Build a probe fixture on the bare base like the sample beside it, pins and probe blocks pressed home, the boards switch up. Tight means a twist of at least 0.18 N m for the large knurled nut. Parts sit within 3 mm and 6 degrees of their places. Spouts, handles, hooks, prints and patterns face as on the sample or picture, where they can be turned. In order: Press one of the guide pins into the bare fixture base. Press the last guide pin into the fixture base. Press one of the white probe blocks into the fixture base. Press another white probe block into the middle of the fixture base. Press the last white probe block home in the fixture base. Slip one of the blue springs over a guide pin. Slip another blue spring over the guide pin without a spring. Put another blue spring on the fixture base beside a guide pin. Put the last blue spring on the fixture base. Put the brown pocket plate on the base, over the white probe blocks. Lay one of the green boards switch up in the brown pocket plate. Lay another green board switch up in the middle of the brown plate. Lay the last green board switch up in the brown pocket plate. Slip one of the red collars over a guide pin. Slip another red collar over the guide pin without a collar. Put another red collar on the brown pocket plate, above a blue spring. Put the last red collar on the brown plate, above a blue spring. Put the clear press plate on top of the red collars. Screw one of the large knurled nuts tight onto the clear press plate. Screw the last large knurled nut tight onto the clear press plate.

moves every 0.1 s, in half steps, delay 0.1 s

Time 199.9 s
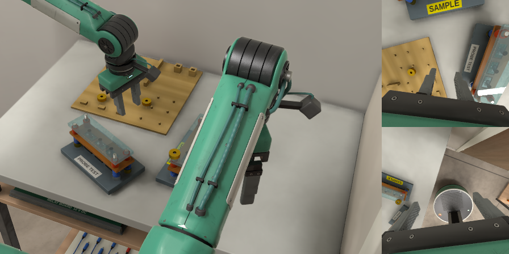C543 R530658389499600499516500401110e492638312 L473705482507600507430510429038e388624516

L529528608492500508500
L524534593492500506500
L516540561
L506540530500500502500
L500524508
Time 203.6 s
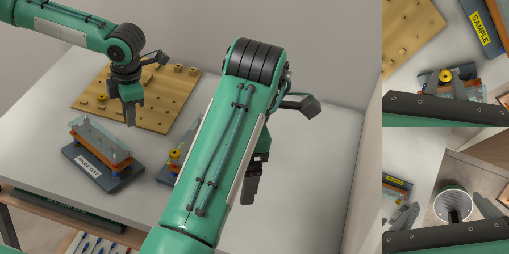C543 R530658388499600499516500401110e492638312 L474706471500600499542499409025e386642503

L485472415500430500500
L485474419498432500500
L486480429500438500500
L488486439500446500500
L491504456500464500500
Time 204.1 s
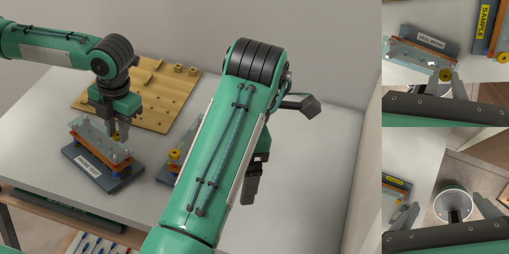C543 R530658388499600499516500401110e492638312 L470699451500600499584499446025e384657486

L495522476500482500500
L495520490
L498506496
hold
hold
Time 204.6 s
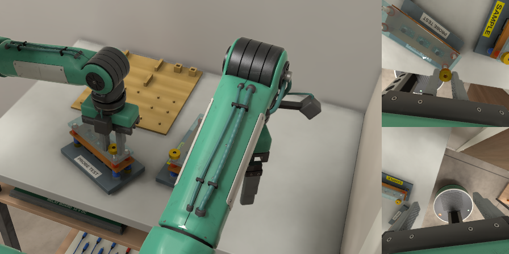C543 R530658389499600499516499401110e492638312 L469702443500600499594499467025e383662478

L498504498
L498510498502500500500
L498512498
L498510498
L498510498
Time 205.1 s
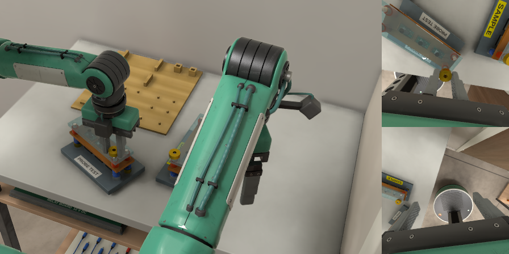C543 R530658389499600499516500401110e492638312 L469704443500600500594500467025e383662478

L498510496
hold
hold
L498500498500550500504
L498500498500598500500
